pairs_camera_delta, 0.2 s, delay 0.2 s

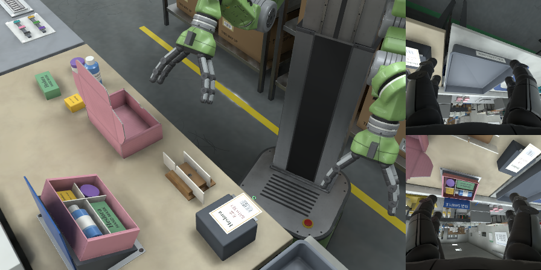R -53 -116 1045, -34 93 15, 85 37 -37, 126, tips 18 -74 147, 18 74 147, -18 74 147, -18 -74 147. L 347 130 940, -17 92 36, 85 32 -42, 126, tips 18 74 147, 18 -74 147, -18 -74 147, -18 74 147. Base. Camera 977, 0 -71 -70

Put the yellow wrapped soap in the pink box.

R: position x=-6 y=+0 z=+3 rotation rx=-0.1 ry=+0.3 rz=-0.3 thumb thumb_x=+0 thumb_y=+0 thumb_z=+0 index index_x=+0 index_y=+0 index_z=+0 middle middle_x=+0 middle_y=+0 middle_z=+0 ring ring_x=+0 ring_y=+0 ring_z=+0 | L: position x=-6 y=-3 z=+1 rotation rx=-0.2 ry=+0.2 rz=-0.2 index index_x=+0 index_y=+0 index_z=+0 | base forward=+10 left=-77 turn_left=-5.2
